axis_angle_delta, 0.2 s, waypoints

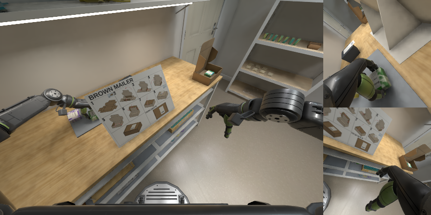R 352 -237 1035, -8 -3 -100, 94 34 -8, 91, tips 15 -6 124, 24 100 126, 6 99 125, -10 40 66, -21 40 59. L 520 413 894, 1 0 -100, -60 80 -1, 57, tips 16 -10 125, 23 -82 125, 6 -82 125, -10 -40 60, -21 -39 54. Base. Head 0 48. Camera 101 1 1424, 67 0 -74, 0 -100 0

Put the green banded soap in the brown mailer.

right position: -0.1 0.0 0.0; rotation: 0.92 0.38 0.00 0.7; gripper: 9.1; thumb: 0.0 0.0 0.0; index: 0.0 0.0 0.0; middle: 0.0 0.0 0.0; ring: 0.0 0.0 0.0; little: 0.0 0.0 0.0
left position: 0.0 0.0 3.4; gripper: 4.2; thumb: 0.1 -2.1 -0.3; index: -0.1 1.1 -0.1; middle: 0.0 1.2 -0.2; ring: 0.0 -0.1 -0.3; little: 0.0 -0.2 -0.3
base: 0.0 0.0 0.0
head: -0.2 -0.4
